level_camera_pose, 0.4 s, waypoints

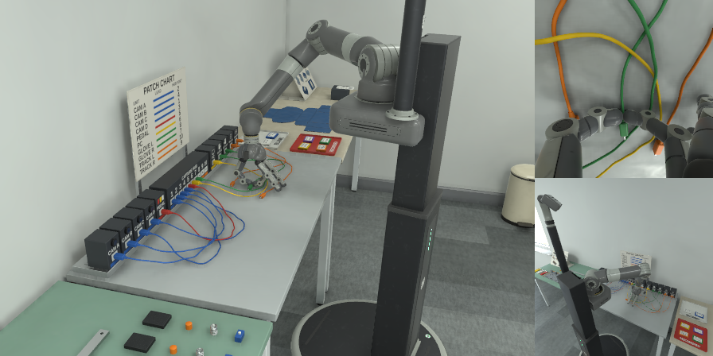R -50 815 1812, 3 99 -12, 94 -6 -34, 0, tips 0 -14 157, 30 118 162, 0 9 160, -30 117 163. Base. Camera 820, 0 40 92, 100 -1 0
R487704703503599488594494466000t500500500i500500500m500500500r500500500 B500500500

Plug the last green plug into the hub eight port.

R488693702503599487590492456000t500503499i500489507m500495498r500490507
